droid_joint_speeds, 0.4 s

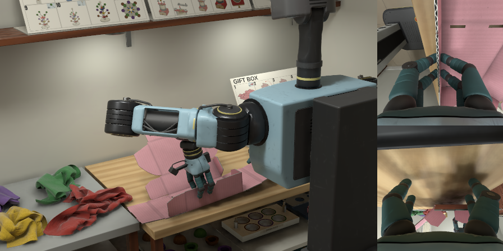R joints 67 58 -90 90 -68 53 20, 485 -197 29, 3 57 -82, -100 6 1, 105, tips 19 -61 131, 19 61 131, -19 61 131, -19 -61 131. L joints 96 48 -118 119 -90 57 63, 383 122 61, -4 -21 -98, 100 -8 -3, 0, tips 19 5 129, 19 -7 130, -19 -7 131, -19 6 130. Torso joints 738. Base. Camera -972 952 827, 82 -47 -32, -51 -86 -3

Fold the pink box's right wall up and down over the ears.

[-0.19, -0.14, 0.14, -0.07, 0.29, -0.16, -0.22, 0.06, 0.000, 0.000, 0.000, 0.000, 0.000, 0.000, 0.000, 0.000, 0.000, 0.000, 0.000, 0.000, 0.06, -0.49, -0.09, -0.14, -0.11, 0.28, 0.43, 1.00, 0.000, 0.003, 0.001, 0.000, 0.000, 0.000, 0.000, 0.002, -0.003, 0.000, 0.000, 0.000, -0.002, 0.000, 0.001, 0.002]
